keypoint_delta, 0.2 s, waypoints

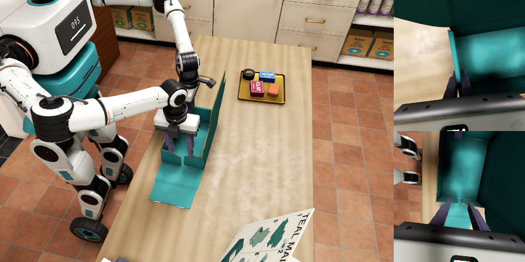R -57 807 656, 4 100 3, 97 -3 -26, 54. L -31 871 883, 0 100 0, -25 0 -97, 10. Base. Camera 889, 0 73 68, 100 1 0

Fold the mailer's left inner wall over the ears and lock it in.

R501510498493499501502500498 L501500500501500505499500496 B500500500
